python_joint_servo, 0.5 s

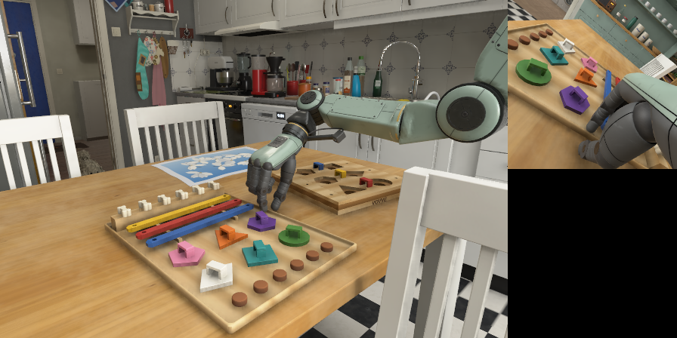R joints 25 18 75 47 -89 -84, 605 -61 23, 10 16 -98, 49 85 19, 6, tips 19 38 149, 21 74 150, 8 52 90, -13 48 79. Torso joints 661. Camera 376 633 321, 34 -90 -28, -94 -35 -2
arm.servo_j([0.431, 0.321, 1.314, 0.828, -1.545, -1.468])
arm.gripper.move(0.006)
arm.move_thumb(0.019, 0.038, 0.149)
arm.move_index(0.021, 0.074, 0.150)
arm.move_middle(0.008, 0.052, 0.090)
arm.move_ring(-0.013, 0.048, 0.079)
torso.move(0.661)

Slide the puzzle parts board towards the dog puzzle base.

arm.servo_j([0.499, 0.321, 1.323, 0.824, -1.605, -1.504])
arm.gripper.move(0.008)
arm.move_thumb(0.019, 0.034, 0.150)
arm.move_index(0.022, 0.070, 0.149)
